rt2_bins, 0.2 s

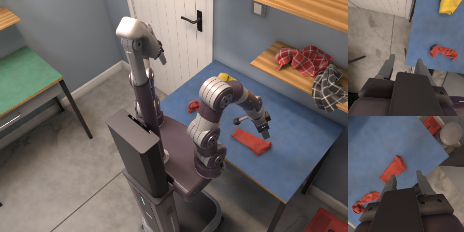R 347 -255 996, 31 -18 -93, -54 -84 -2, 56. L 359 436 1039, 26 0 -96, 0 -100 0, 60. Base. Camera -427 -601 2066, 41 51 -76, 71 -70 -9

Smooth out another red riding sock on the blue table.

0 128 152 115 132 131 123 106 128 128 128 128 128 128 93 128 128 128
